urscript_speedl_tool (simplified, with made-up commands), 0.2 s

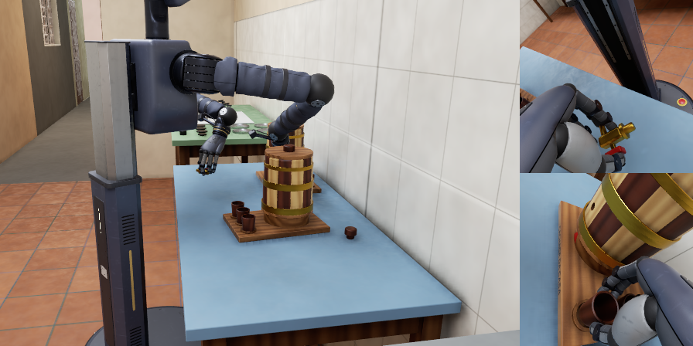R 84 489 1707, -2 100 2, 32 -1 95, 32, tips 14 23 124, 24 70 125, 6 69 125, -10 43 56, -22 42 51. L -199 464 1679, -16 99 6, 35 0 94, 35, tips 15 -18 125, 21 -59 126, 4 -76 125, -12 -52 120, -28 -62 109. Base. Camera 559, 0 27 96, 100 -2 0

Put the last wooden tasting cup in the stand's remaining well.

right: speedl(in_tool([-0.003, 0.000, 0.033, 0.00, 0.00, 0.00]), a=5)
right: rq_move(211)
right: set_thumb([0.000, 0.000, 0.000])
right: set_index([0.000, 0.000, 0.000])
right: set_middle([0.000, 0.000, 0.000])
right: set_ring([0.000, 0.000, 0.000])
right: set_little([0.000, 0.000, 0.000])
left: speedl(in_tool([0.000, 0.000, 0.000, 0.00, 0.00, 0.00]), a=5)
left: rq_move(201)
left: set_thumb([0.000, 0.000, 0.000])
left: set_index([0.000, 0.000, 0.000])
left: set_middle([0.000, 0.000, 0.000])
left: set_ring([0.000, 0.000, 0.000])
left: set_little([0.000, 0.000, 0.000])
set_base([0.000, 0.000, 0.00])
